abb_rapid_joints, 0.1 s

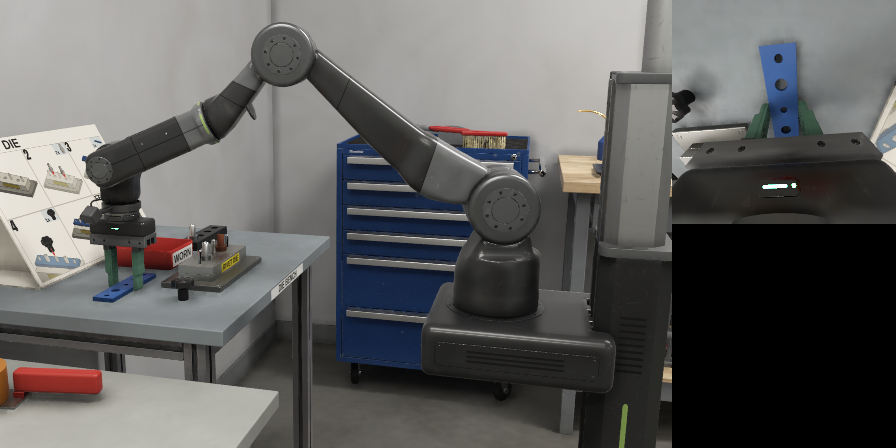R joints -12 63 51 0 66 -79, 731 73 14, 0 0 -100, 100 0 0, 40. Torso joints 464. Base. Camera 9 1271 428, 25 -94 -22, -97 -26 0
MoveAbsJ [-11.7,62.6,50.8,0.2,66.3,-78.6], vmax, fine, tool0;
g_MoveTo 39.8;
Set_torso [464.5];
Set_base [0.0,0.0,0.0];

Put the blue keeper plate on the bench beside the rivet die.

MoveAbsJ [-11.7,62.6,50.9,0.2,66.3,-78.6], vmax, fine, tool0;
g_MoveTo 51.8;
